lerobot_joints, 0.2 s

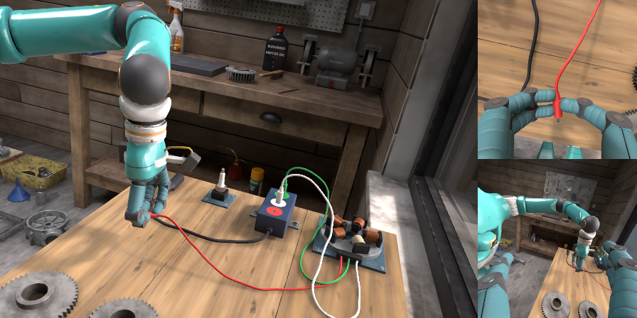R joints 63 54 3 101 136 -81 27, 463 -140 260, -18 98 -8, 94 20 26, 126, tips 0 -75 146, 12 74 147, -12 74 147. L joints 124 59 -90 95 -81 81 -19, 554 136 45, 4 2 -100, 16 -99 -2, 4, tips 0 11 128, 12 -10 129, -12 -10 130. Torso joints 355. Base. Camera 811 -322 398, -23 89 -40, 94 30 14
{"right_j1.pos": 63.0, "right_j2.pos": 54.4, "right_j3.pos": 3.4, "right_j4.pos": 100.8, "right_j5.pos": 136.0, "right_j6.pos": -80.6, "right_j7.pos": 26.7, "right_grip.pos": 100, "right_thumb_x.pos": 0.0, "right_thumb_y.pos": -74.9, "right_thumb_z.pos": 145.6, "right_index_x.pos": 11.5, "right_index_y.pos": 73.6, "right_index_z.pos": 146.7, "right_middle_x.pos": -11.5, "right_middle_y.pos": 73.6, "right_middle_z.pos": 146.7, "left_j1.pos": 123.6, "left_j2.pos": 58.9, "left_j3.pos": -89.5, "left_j4.pos": 95.0, "left_j5.pos": -81.0, "left_j6.pos": 80.7, "left_j7.pos": -19.1, "left_grip.pos": 3, "left_thumb_x.pos": 0.0, "left_thumb_y.pos": 11.4, "left_thumb_z.pos": 128.2, "left_index_x.pos": 11.5, "left_index_y.pos": -9.8, "left_index_z.pos": 129.0, "left_middle_x.pos": -11.5, "left_middle_y.pos": -10.1, "left_middle_z.pos": 130.4, "t1.pos": 354.7, "forward.pos": 0.0, "left.pos": 0.0, "turn_left.pos": 0.0}

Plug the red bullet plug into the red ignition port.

{"right_j1.pos": 63.0, "right_j2.pos": 54.4, "right_j3.pos": 3.4, "right_j4.pos": 100.8, "right_j5.pos": 136.0, "right_j6.pos": -80.6, "right_j7.pos": 26.8, "right_grip.pos": 100, "right_thumb_x.pos": 0.0, "right_thumb_y.pos": -74.9, "right_thumb_z.pos": 145.6, "right_index_x.pos": 11.5, "right_index_y.pos": 73.6, "right_index_z.pos": 146.8, "right_middle_x.pos": -11.5, "right_middle_y.pos": 73.6, "right_middle_z.pos": 146.8, "left_j1.pos": 126.8, "left_j2.pos": 60.5, "left_j3.pos": -89.8, "left_j4.pos": 97.7, "left_j5.pos": -84.7, "left_j6.pos": 81.5, "left_j7.pos": -9.7, "left_grip.pos": 0, "left_thumb_x.pos": 0.0, "left_thumb_y.pos": -1.8, "left_thumb_z.pos": 119.2, "left_index_x.pos": 11.5, "left_index_y.pos": 0.3, "left_index_z.pos": 123.5, "left_middle_x.pos": -11.5, "left_middle_y.pos": 2.7, "left_middle_z.pos": 123.0, "t1.pos": 354.6, "forward.pos": -0.1, "left.pos": 0.0, "turn_left.pos": 0.0}
